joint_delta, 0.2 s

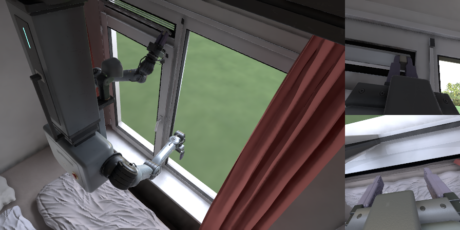R joints 37 -5 -7 53 2 -90 6, 627 -159 385, 0 0 -100, 0 -100 0, 94. L joints 105 22 -84 83 50 -45 43, 644 74 1256, 64 0 77, 0 -100 0, 15. Torso joints 708. Camera -315 -695 1802, 61 40 -68, 63 -77 11

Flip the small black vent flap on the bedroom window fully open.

R497500500505500497500500 L497501495506511498493515
